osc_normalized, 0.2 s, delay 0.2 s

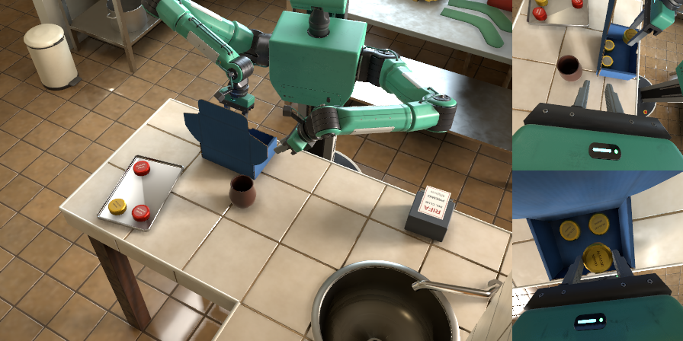R 424 -205 121, 21 -6 -98, -24 -97 1, 55. L 583 2 225, -14 -63 -77, -97 23 -1, 30. Base. Camera 1676 277 1404, -62 -20 -75, -28 96 -2

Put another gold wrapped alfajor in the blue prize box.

[0.010, 0.043, -0.003, 0.000, 0.000, 0.000, 0.14, 0.005, 0.003, -0.003, 0.000, 0.000, 0.000, 0.46, 0.000, 0.000, 0.000]
